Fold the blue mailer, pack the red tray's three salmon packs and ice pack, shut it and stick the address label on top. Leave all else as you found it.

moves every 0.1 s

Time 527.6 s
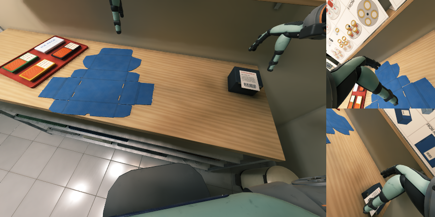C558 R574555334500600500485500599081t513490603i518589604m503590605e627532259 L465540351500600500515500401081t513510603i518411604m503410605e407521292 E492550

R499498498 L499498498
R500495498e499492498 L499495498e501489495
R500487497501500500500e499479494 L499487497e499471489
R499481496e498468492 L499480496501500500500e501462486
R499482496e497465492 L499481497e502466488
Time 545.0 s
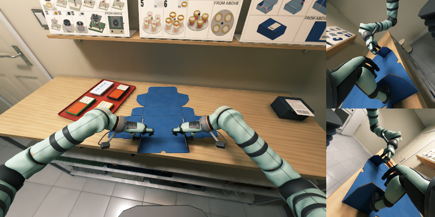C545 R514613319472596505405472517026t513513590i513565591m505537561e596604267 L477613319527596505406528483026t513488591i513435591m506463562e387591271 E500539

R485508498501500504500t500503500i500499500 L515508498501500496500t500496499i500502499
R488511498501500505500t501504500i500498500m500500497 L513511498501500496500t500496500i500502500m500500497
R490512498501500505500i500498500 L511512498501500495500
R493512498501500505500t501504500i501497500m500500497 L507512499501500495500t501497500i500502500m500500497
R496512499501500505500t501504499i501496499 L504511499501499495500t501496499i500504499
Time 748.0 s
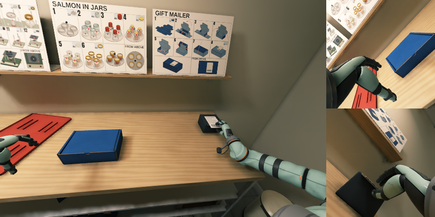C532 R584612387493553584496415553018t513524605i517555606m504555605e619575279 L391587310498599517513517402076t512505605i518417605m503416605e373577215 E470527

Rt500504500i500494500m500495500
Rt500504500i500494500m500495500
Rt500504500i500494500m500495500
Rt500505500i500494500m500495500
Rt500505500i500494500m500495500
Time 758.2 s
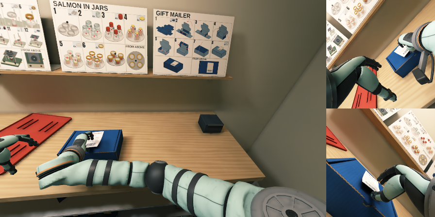C532 R420607340494586551489448585032t512517604i518562605m503562606e499595302 L391587310498599517513517402076t512505605i518417605m503416605e374577215 E470527

R501499504483500498500t500495500i500504500m500504500
R501500504483500498500t500499500i500501500m500501500e494487505
R501501504483500498500t500495500i500505500m500505500e494487506
R501500505483500498500t500499500i500501500m500501500e494486506
R501501505483500498500t500495500i500505500m500505500e494485505
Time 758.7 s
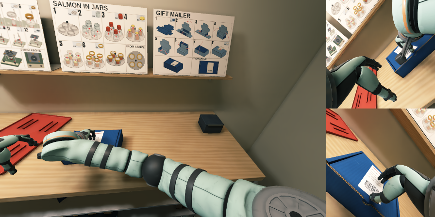C532 R420608342498598521488479597041t512513604i518566605m503567606e497589305 L391587310498599517513517402076t512505605i518417605m503416605e374576215 E470527

R502502504483500498500t500499500i500501500m500501500e494485503
R501502504483500499500t500494500i500506500m500505500e494482505
R501503504483500499500e494479507
R502501503489500499500e496485505
Rm500503500
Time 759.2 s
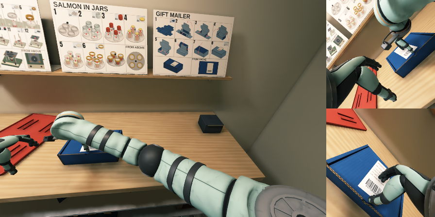C532 R419610344501600492487508599052t512507605i518572605m503570605e494581307 L391587310498599517513517402076t512505605i518417605m503416605e374577215 E470527

R501495505504500500500
R501490510509500501500m500503500
R501493510509500501500m500501500
R501501508506500501500
R501507505504500501500
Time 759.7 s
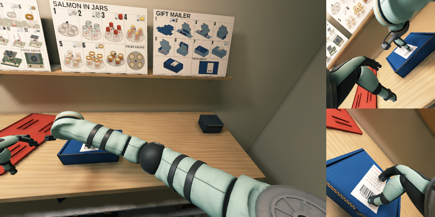C532 R419609348500600502487498599054t512506605i518573605m503573605e495580308 L391587310498599517513517402076t512505605i518417605m503416605e374577215 E470527

R502509502
R502506500
hold
R502496501
R501488502m500499500
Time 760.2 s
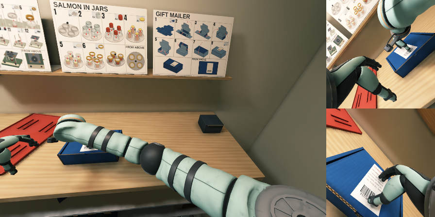C532 R419611349500600504487496599054t512506604i518573605m503573605e495581309 L391587310498599517513517402076t512505605i518417605m503416605e374577215 E470527

R500486508
R500492515
R501499512
R502505505
R501508501
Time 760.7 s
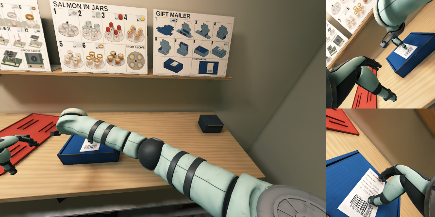C532 R418609354500600504487496599054t512506604i518573605m503573605e494576309 L391587310498599517513517402076t512505605i518417605m503416605e374577215 E470527

R501509500
R502505500
hold
R502503500
hold
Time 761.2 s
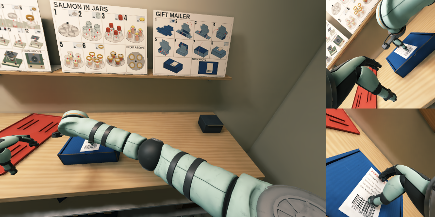C532 R418611355500600504487496599054t513506604i518573605m503572605e493577309 L391587310498599517513517402076t512505605i518417605m503416605e373577215 E470527

R502502499m500500501
R508489496500499500500
R517472493501497500500e515508512
R527464490502494501500
R536465489503491501500t500498500i500501500m500502500e530517517
